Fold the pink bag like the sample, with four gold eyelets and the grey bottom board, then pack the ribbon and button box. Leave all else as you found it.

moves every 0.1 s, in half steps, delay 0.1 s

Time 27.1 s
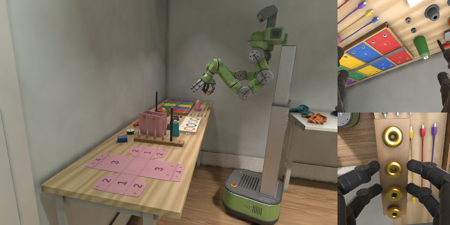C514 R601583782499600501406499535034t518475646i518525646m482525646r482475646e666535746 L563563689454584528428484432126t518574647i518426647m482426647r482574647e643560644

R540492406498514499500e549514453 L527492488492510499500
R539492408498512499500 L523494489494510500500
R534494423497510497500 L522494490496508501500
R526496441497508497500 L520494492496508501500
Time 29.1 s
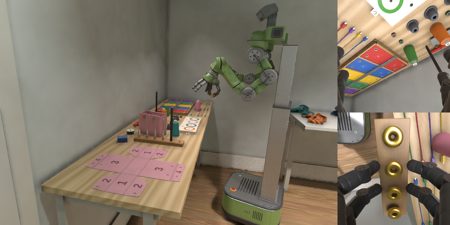C514 R603581739500600500410500545034t518475646i518525646m482525646r482475646e673540717 L563561667455586526423478440126t518574647i518426647m482426647r482574647e642560626

B494541506
B494543506
B493546506
B493549506
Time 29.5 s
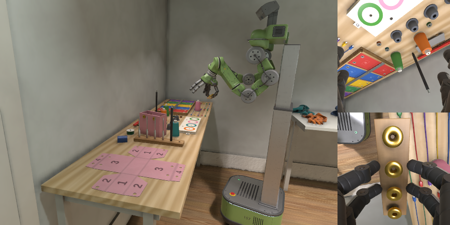C514 R595581721500600500410500543034t518475646i518525646m482525646r482475646e666540701 L556561648455586525424478439126t518574647i518426647m482426647r482574647e636560609

B493552507
B493554507
B492556508
B491559508
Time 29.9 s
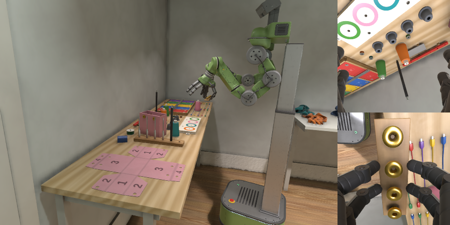C514 R585581699500600500409500541034t518475646i518525646m482525646r482475646e657540680 L548561625454586524425478437126t518574647i518426647m482426647r482574647e629560588

B491561508
B491563508
B491565509
B490566509
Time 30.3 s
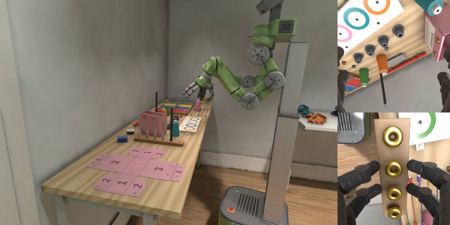C514 R576581675500600500408500539034t518475646i518525646m482525646r482475646e647540655 L541561601454586523427478436126t518574647i518426647m482426647r482574647e621560563

B490567509
B490568509
B490569510
B490570510
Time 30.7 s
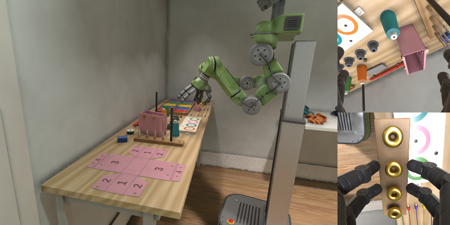C514 R563581641500600500407500537034t518475646i518525646m482525646r482475646e636540628 L530561566453586522429478433126t518574647i518426647m482426647r482574647e613560534

B490571510
B489572509
B489572509
B490571510
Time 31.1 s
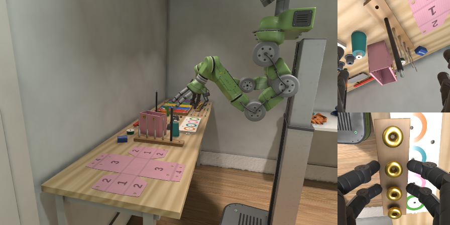C514 R552581610500600500406500534034t518475646i518525646m482525646r482475646e626540598 L522561533453586520431478431126t518574647i518426647m482426647r482574647e605560504

B490571510
B490571510
B490570509
B490569509
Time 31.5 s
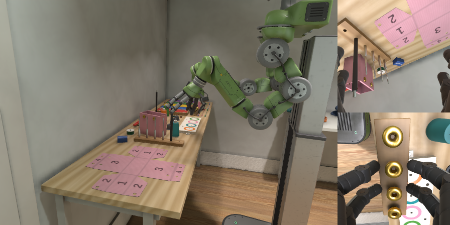C514 R542581577500600500405500531034t518475646i518525646m482525646r482475646e616540568 L514561500452586519433478429126t518574647i518426647m482426647r482574647e598560473

B490568509
B490567509
B490567509
B490565509
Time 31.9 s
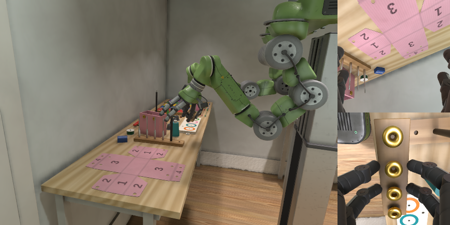C514 R534581546500600500404500529034t518475646i518525646m482525646r482475646e608540539 L507561468452586518435478428126t518574647i518426647m482426647r482574647e593560443

B491563509
B491561508
B492560508
B492557508
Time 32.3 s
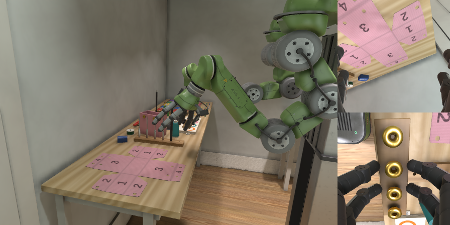C514 R527581517500600500403500526034t518475646i518525646m482525646r482475646e601540511 L502561438451586517436478426126t518574647i518426647m482426647r482574647e588560416

B492554508
B492551507
B493549506
B494547506
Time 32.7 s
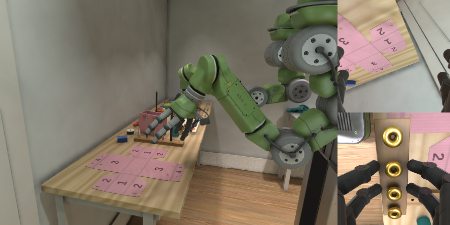C514 R521581492500600500403500524034t518475646i518525646m482525646r482475646e595540487 L498561413451586516438478425126t518574647i518426647m482426647r482574647e585560392

B494544506
B494540506
B495537505
B495534504
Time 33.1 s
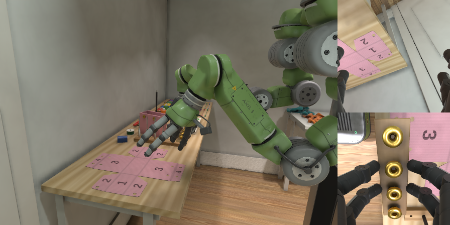C514 R517581472500600500403500522034t518475646i518525646m482525646r482475646e591540468 L496561393451586515439478424126t518574647i518426647m482426647r482574647e582560372

B496531504
B496527504
B497524503
B497520502
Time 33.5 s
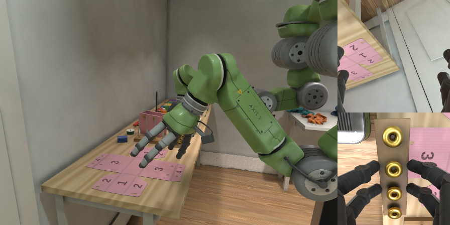C514 R514581459500600500402500521034t518475646i518525646m482525646r482475646e589540454 L494561379450586514440478423126t518574647i518426647m482426647r482574647e581560359

B498516502
B498513502
B499509502
B499505501
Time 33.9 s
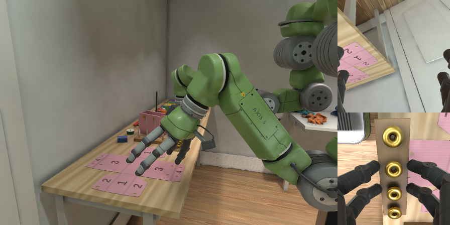C514 R513581452500600500402500521034t518475646i518525646m482525646r482475646e587540447 L493561371450586514441478423126t518574647i518426647m482426647r482574647e580560351

hold
hold
hold
hold
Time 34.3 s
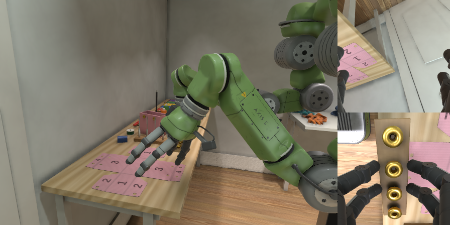C514 R513581451500600500402500520034t518475646i518525646m482525646r482475646e587540446 L493561371450586514441478422126t518574647i518426647m482426647r482574647e580560350

hold
hold
hold
hold
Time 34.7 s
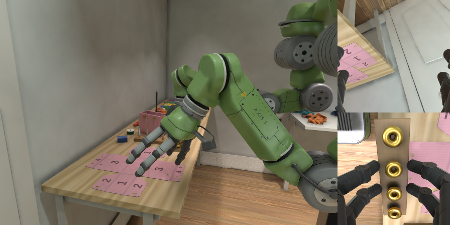C514 R513581451500600500402500520034t518475646i518525646m482525646r482475646e587540446 L493561371450586514441478422126t518574647i518426647m482426647r482574647e580560350

hold
hold
hold
R488504485 L503508505502496494500t500499500i500501500m500501500r500499500
R471512467 L505518510502492488500t500493500i500507500m500507500r500493500
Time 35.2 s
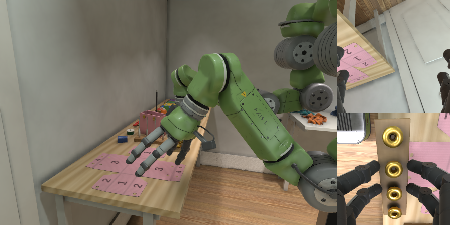C514 R513581451500600500402500521034t518475646i518525646m482525646r482475646e587540446 L493561371450586514441478422126t518574647i518426647m482426647r482574647e580560350

R456522450500498500500e456512487 L506528515503488484500t500488500i500512500m500512500r500488500
R444526439500496500500e447514482 L506532519504486480500t500489500i500511500m500511500r500489500
R440528434e442510479 L508536521506484477500t500491500i500511500m500511500r500489500
R438526433499498502500 L510536522506482477500t500494500i500511500m500511500r500489500
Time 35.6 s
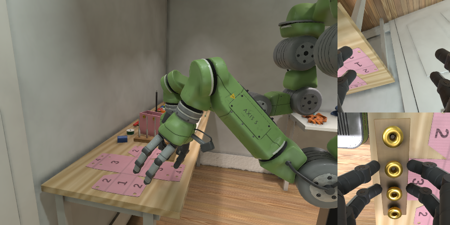C514 R502586440501600500402501519034t518475646i518525646m482525646r482475646e578542443 L495568374461591512446488417107t518562647i518438647m482438647r482562647e578558350

R441532436499498502500 L510538522506482477500t500495500i500511500m500511500r500489500
R447538443 L510538522506484477500t500495500i500511500m500511500r500489500
R458552456499498502500 L508538521506484477500t500493500i500511497m500511497r500489497
R468566470 L508538521506482477500t500492500i500511493m500511493r500489493
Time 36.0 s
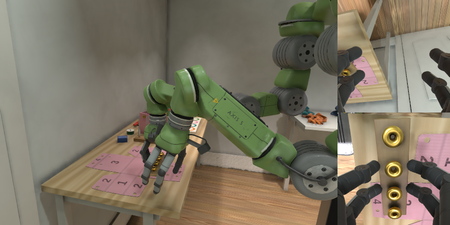C514 R490594427501600500402501518034t518475646i518525646m482525646r482475646e566542438 L496576379476597511456500410087t518554647i518452647m482452647r482548647e576554351

R477582482 L509538524506482477500t500492500i500512487m500512487r500488487
R484590491 L509536524506484477500t500492497i500512487m500512487r500488487
R493578496 L510536522505484478500t500491494i500511491m500511491r500489491
R498558499 L508534521505484478500t500491490i500511496m500511496r500489496
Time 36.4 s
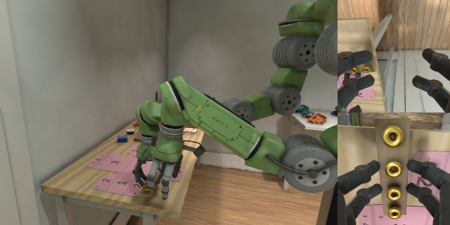C514 R485611424502600500402502517034t518475646i518525646m482525646r482475646e560546436 L498585384492599512469509405060t518544645i518468633m482468633r482532633e572551353

R502540501 L507530517506486483500t500490487i500509498m500509498r500491498
R504530501 L506522513504490487500t500489489i500511499m500511499r500489499
R504516501 L504512506t500491494i500505500m500505500r500495500
Lt500493498i500505500m500505500r500495500
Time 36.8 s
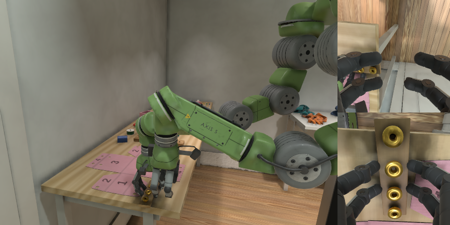C514 R484620423501600500401501517034t518475646i518525646m482525646r482475646e560549436 L499591387503599515479515403034t518530631i518480631m482480631r482520631e568550354

L502498501500500500500t500495500i500503500m500503500r500497500
R502496501499500502500 Lt500495500i500503500m500503500r500497500
Lt500493500
Lt500494500
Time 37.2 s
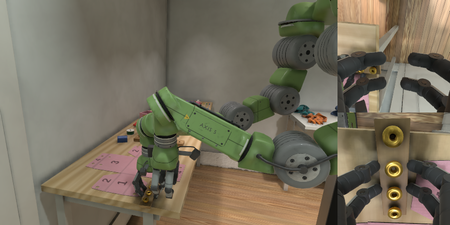C514 R484620424500600500401500517034t518475646i518525646m482525646r482475646e561550436 L499591387503599515480515403024t518523631i518483631m482483631r482517631e568550354

Lt500495500
Lt500499499i500503499m500503499r500497499
L504498501t500497498i500507497m500507497r500493497
Lt500499500i500499500m500499500r500501500
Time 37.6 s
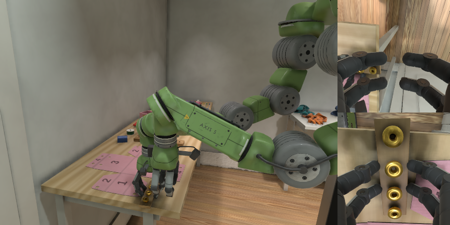C514 R484620424500600500401500517034t518475646i518525646m482525646r482475646e561550436 L499591387503599515479515403017t518518630i518485630m482485630r482515630e568550354

Lt500499501i500498501m500498501r500502501
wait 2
Rt500506499i500491498m500491498r500509498 Lr500501500
Rt500499500i500499500m500499500r500501500
Ri500501500m500501500r500499500
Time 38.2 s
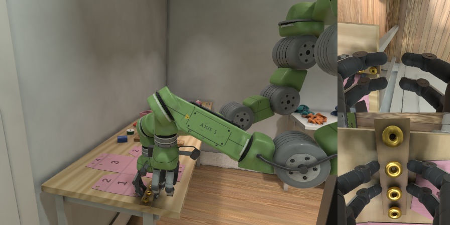C514 R484620424500600500401500517035t518474646i518526646m482526646r482474646e561550436 L500591387503599515479515403016t518516631i518485631m482485631r482516631e568550354

Rt500499500i500502500m500502500r500499500
Rt500499500i500502500m500502500r500498500
R502500501t500497500i500503500m500503500r500497500
Rt500495500i500505500m500505500r500495500
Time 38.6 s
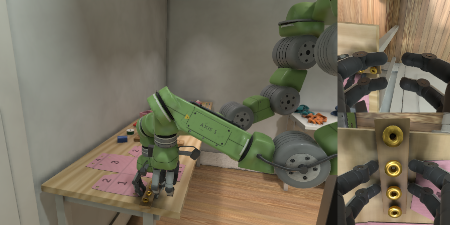C514 R484620424500600500401500517040t518472647i518528646m482528646r482472646e561550436 L500591387503599515479515403016t518516631i518485631m482485631r482516630e568550354

hold
Rt500497500r500497500
hold
R503488499i500501500r500499500
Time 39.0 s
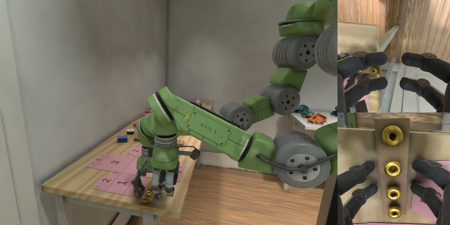C514 R484620424500600500401500517049t518468647i518532646m482532646r482468646e561550436 L500591387503599515479515403016t518516631i518485631m482485631r482516630e568550354

R503472499
R502458501
R504454501e498492499
R508456509500496500500
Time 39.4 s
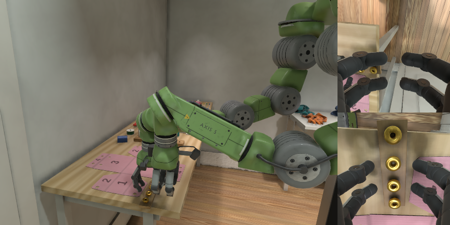C514 R484614424500600500401500517049t518467647i518533646m482532646r482467646e561548436 L500591387503599515479515403016t518516631i518485631m482485631r482516630e568550354

R513462523500488500500
R520466540499482502500
R530468556499476502500
R532472561497472501500
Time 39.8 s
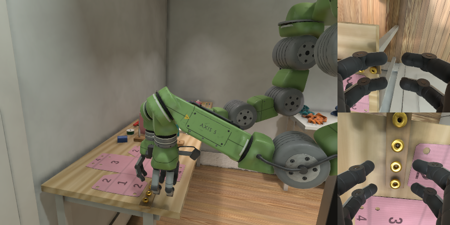C514 R487606429498600499400498508049t518467647i518533646m482532646r482467646e564548438 L499591387503599515479515403016t518516631i518485631m482485631r482516630e568550354

R531476559497472501500
R527480551499474502500
R525482544499474502500
R525484540499472502500
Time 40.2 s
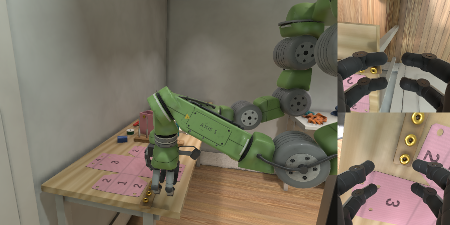C514 R493601441497600497401496487049t518467647i518533646m482532646r482467646e571550443 L500591387503599515479515403016t518516631i518485631m482485631r482516630e568550354

R526486536499468502500
R525488533499466502500
R527490534499466502500
R525490532499466502500
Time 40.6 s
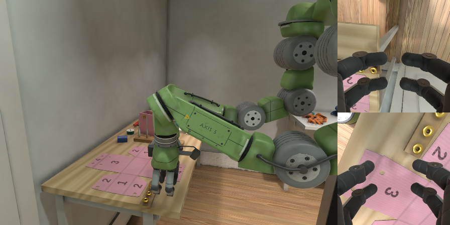C514 R498598449496600495407494464049t518467647i518533646m482532646r482467646e576551446 L500591387503599515479515403016t518516631i518485631m482485631r482516630e568550354

R522490528497468501500
R521492526497468501500
R521490526499470502500
R522490524499470504500e512512508 Le498498499
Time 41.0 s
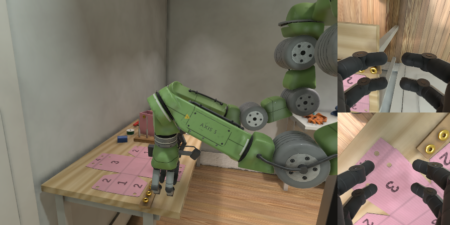C514 R503597455495600493418492443049t518467647i518533646m482532646r482467646e580552448 L500591387503599515479515403016t518516631i518485631m482485631r482516630e568550354

R522492524499470504500
R521492526497470501500
R521490526497470501500
R521492526499470502500
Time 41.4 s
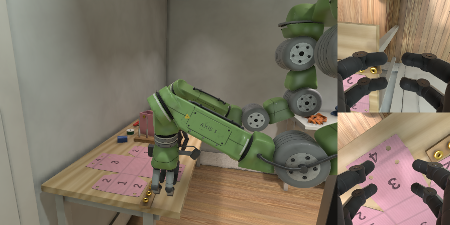C514 R507595460495599490433489427049t518467647i518533646m482532646r482467646e583554450 L500591387503599515479515403016t518516631i518485631m482485631r482516630e568550354

R522492524499470502500
R522492524499470502500
R522492524497470503500
R521492526497470503500e506490506
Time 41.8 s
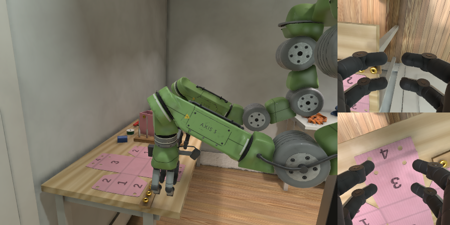C514 R511593465495599488451487414049t518467647i518533646m482532646r482467646e585554451 L500591387503599515479515403016t518516631i518485631m482485631r482516630e568550354

R521490526499470502500e508482507 Le498508499
R521492526499470502500e509484505
R522492524499470502500e508486507 Le497506501
R517492518499476502500
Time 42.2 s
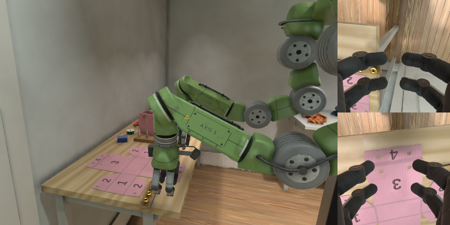C514 R516592471496599486472485405049t518467647i518533646m482532646r482467646e587552453 L500591387503599515479515403016t518516631i518485631m482485631r482516630e568550354

R510496508
hold
R500498500500500500500
hold
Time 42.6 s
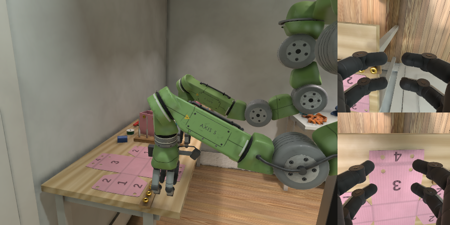C514 R517591472497599485479485403049t518467647i518533646m482532646r482467646e588550453 L500591387503599515479515403016t518516631i518485631m482485631r482516630e568551354

hold
R503500499t500498501i500502501m500503501r500497501
Rt500488503i500512503m500512503r500488503
Rt500473503i500527503m500527503r500473503
Rt500467500i500535500m500535500r500465500
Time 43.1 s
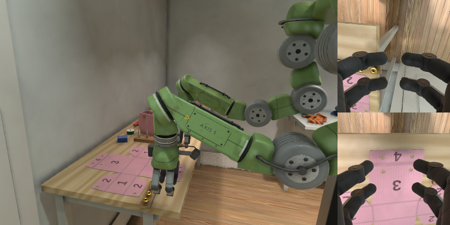C514 R517591472497599485480485403057t518464648i518536648m482536648r482464648e588550453 L500591387503599515479515403016t518516631i518485631m482485631r482516630e568551354

Rt500472497i500529497m500529497r500471497
hold
Rm500507498
hold
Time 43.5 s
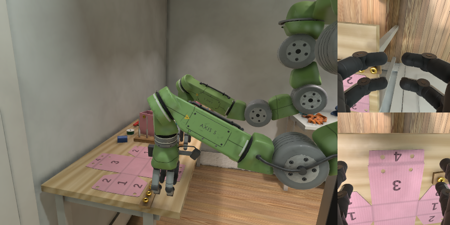C514 R517591472497599485479485403126t518428647i518571647m482571647r482428647e588550453 L500591387503599515479515403016t518516631i518485631m482485631r482516630e568551354

hold
hold
Rt500508500i500495500m500494500r500505500
Rt500512500i500489500m500489500r500511500
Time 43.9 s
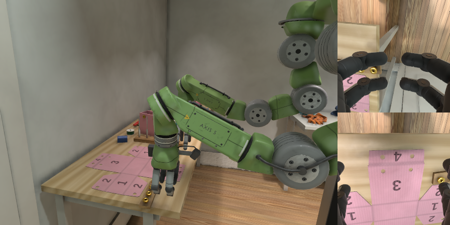C514 R517591472497599485479485403126t518427647i518573647m482574647r482427647e588550453 L500591387503599515479515403016t518516631i518485631m482485631r482516630e568551354

Rt500511500i500489500m500489500r500511500
Rt500508499i500489499m500489499r500511499
Rt500506500i500489500m500489500r500511500
Rt500505500i500489500m500489500r500511500
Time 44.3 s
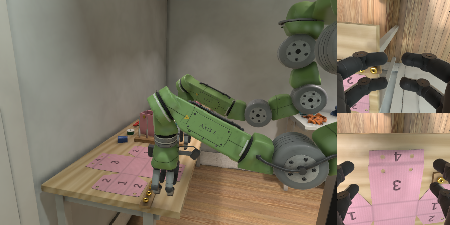C514 R517591472497599485479485403102t518441647i518559647m482559647r482441647e588550453 L500591387503599515479515403016t518516631i518485631m482485631r482516630e568551354

Rt500505500i500488500m500488500r500512500
Rt500506500i500489498m500489498r500511498
Rt500507500i500488493m500489494r500512493
Rt500508500i500488487m500488487r500512487
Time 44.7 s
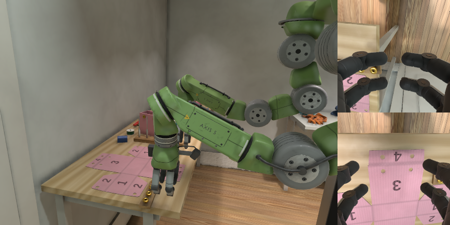C514 R517591472497599485479485403081t518448647i518545646m482545646r482455646e588550453 L500591387503599515479515403016t518516631i518485631m482485631r482516630e568551354

Rt500509498i500488486m500488486r500512486
Rt500509494i500489491m500489490r500511491
Rt500509491i500490496m500489496r500510496
Rt500510488i500490499m500490499r500510499
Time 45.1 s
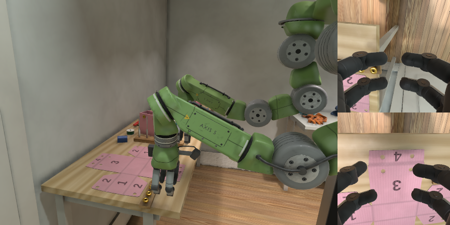C514 R517591472497599485479485403054t518459643i518529631m482530631r482471631e588550453 L500591387503599515479515403016t518516631i518485631m482485631r482516630e568551354

Rt500511489i500488499m500488499r500512499
Rt500509493i500494499m500494499r500506499
Rt500507497i500495500m500495500r500505500
Rt500505499m500497500
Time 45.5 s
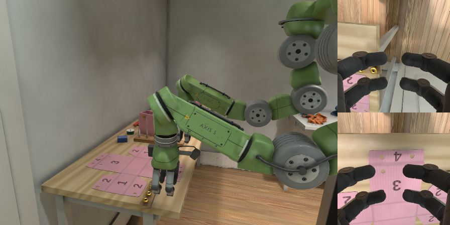C514 R517591472497599485479485403031t518472631i518518630m482519630r482481630e588550453 L500591387503599515479515403016t518516631i518485631m482485631r482516630e568551354

Rt500505500i500498500
Rt500507500
Rt500507500r500501500
Rt500506500
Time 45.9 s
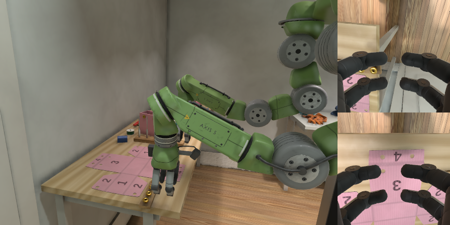C514 R517591472497599485479485403021t518479631i518517631m482516630r482483631e588550453 L500591387503599515479515403016t518516631i518485631m482485631r482516630e568551354

Rt500501500i500497499m500497499r500503499
Rt500503498i500493497m500493497r500507497
Rt500501499i500498499m500499499r500502499
Rt500501501i500502501m500502501r500498501
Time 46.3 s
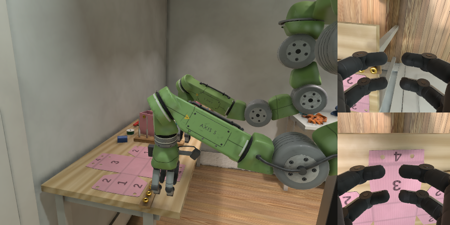C514 R517591472497599485479485403013t518484629i518513629m482512629r482488629e588550453 L500591387503599515479515403016t518516631i518485631m482485631r482516630e568551354

Rm500504502
Rt500500501
hold
B503499500
B510494499
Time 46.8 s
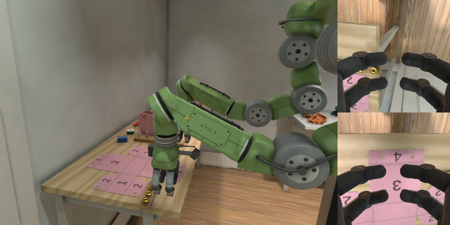C514 R517591472497599485479485403016t518484631i518516630m482516630r482485631e588550453 L500591387503599515479515403016t518516631i518485631m482485631r482516630e568551354

B521488498
B532481496
B542476495
B548472494
